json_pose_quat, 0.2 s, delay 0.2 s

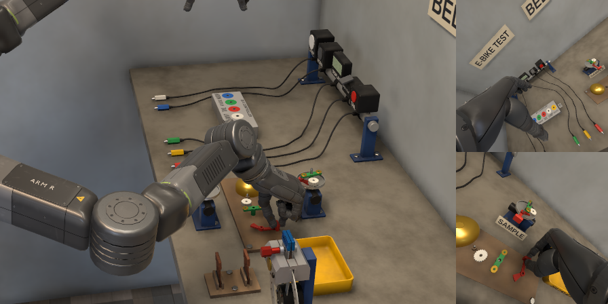R 635 -118 29, 0 0 -100, 100 6 0, 0, tips 15 35 124, 17 53 126, 6 44 71, -10 40 62, -21 39 56. L 556 237 338, 0 0 -100, -100 0 0, 96, tips 15 12 123, 21 -106 124, 4 -106 125, -13 -107 122, -28 -104 102. Base. Camera 339 -1277 884, 14 85 -51, 99 -15 2
{"right": {"position": [0.635, -0.118, 0.029], "rotation": [0.001, -0.685, -0.729, 0.000], "gripper": 0.000, "thumb": [0.015, 0.035, 0.124], "index": [0.017, 0.053, 0.126], "middle": [0.006, 0.044, 0.071], "ring": [-0.010, 0.040, 0.062], "little": [-0.021, 0.039, 0.056]}, "left": {"position": [0.556, 0.237, 0.338], "rotation": [0.001, 0.707, -0.707, 0.000], "gripper": 0.096, "thumb": [0.015, 0.012, 0.123], "index": [0.021, -0.106, 0.124], "middle": [0.004, -0.106, 0.125], "ring": [-0.013, -0.107, 0.122], "little": [-0.028, -0.104, 0.102]}, "base": [0.000, 0.000, 0.000]}

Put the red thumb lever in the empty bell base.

{"right": {"position": [0.634, -0.117, 0.035], "rotation": [0.001, -0.689, -0.725, 0.000], "thumb": [0.016, 0.042, 0.122], "index": [0.018, 0.045, 0.124], "middle": [0.006, 0.044, 0.066], "ring": [-0.010, 0.041, 0.059], "little": [-0.021, 0.040, 0.053]}}
